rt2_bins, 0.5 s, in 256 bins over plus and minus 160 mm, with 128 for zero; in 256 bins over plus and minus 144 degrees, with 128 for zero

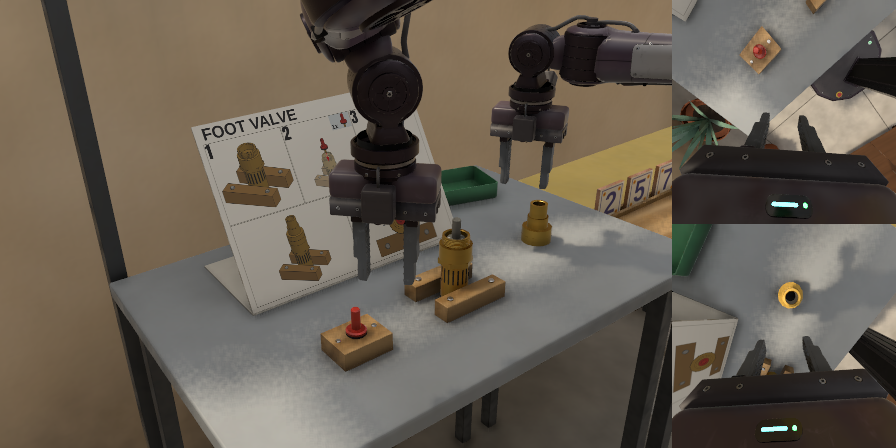R 355 -253 139, 0 0 -100, -100 -6 0, 52. L 382 191 189, 0 0 -100, -96 -27 0, 40. Base. Camera 92 746 552, 48 -76 -44, -86 -52 -5

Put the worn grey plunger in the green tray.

0 150 217 147 128 128 128 162 128 128 128 128 128 128 161 128 128 128
